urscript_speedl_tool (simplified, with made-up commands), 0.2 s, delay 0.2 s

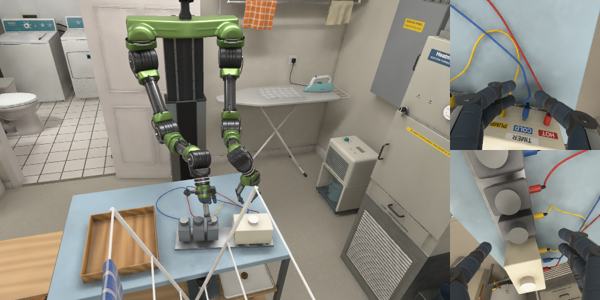R -27 881 871, 24 97 6, 4 -7 100, 96, tips 0 -57 146, 12 55 147, -12 56 147. L 133 935 1003, -7 99 -12, 99 9 12, 26, tips 0 22 145, 12 -22 147, -12 -21 147. Base. Camera 1889, 2 55 83, 100 -4 0

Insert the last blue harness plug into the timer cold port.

right: speedl(in_tool([0.005, -0.009, 0.041, 0.02, -0.01, -0.06]), a=5)
right: rq_move(61)
right: set_thumb([0.000, 0.000, 0.000])
right: set_index([0.000, 0.000, 0.000])
right: set_middle([0.000, 0.000, 0.000])
left: speedl(in_tool([0.000, 0.000, 0.000, 0.00, 0.00, 0.00]), a=5)
left: rq_move(202)
left: set_thumb([0.000, 0.000, 0.000])
left: set_index([0.000, 0.000, 0.000])
left: set_middle([0.000, 0.000, 0.000])
set_base([0.000, 0.000, 0.00])
